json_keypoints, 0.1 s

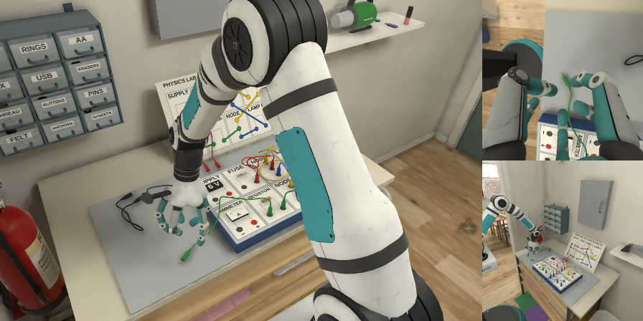R 528 72 118, -15 22 -96, 66 -71 -26, 36, tips 0 -26 133, 33 -11 146, 15 21 132, -15 21 132, -52 -17 154. Base. Camera -35 255 811, 66 -41 -63, -52 -85 1
{"arm": {"points": [546.3, 46.5, 234.3, 510.0, 92.1, 125.7, 546.6, 52.6, 111.2], "thumb": [0.0, -26.1, 132.7], "index": [33.0, -10.6, 146.4], "middle": [15.4, 20.8, 132.2], "ring": [-14.9, 20.8, 132.1], "little": [-52.4, -16.8, 154.3]}, "base": [0.0, 0.0, 0.000]}

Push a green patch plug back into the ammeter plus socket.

{"arm": {"points": [546.6, 41.3, 187.3, 513.3, 93.0, 80.6, 542.4, 48.5, 64.4], "thumb": [0.0, -26.2, 132.8], "index": [32.9, -10.5, 146.3], "middle": [15.5, 20.9, 132.1], "ring": [-14.9, 21.0, 132.1], "little": [-45.4, -14.8, 153.3]}, "base": [-0.1, 0.0, 0.000]}
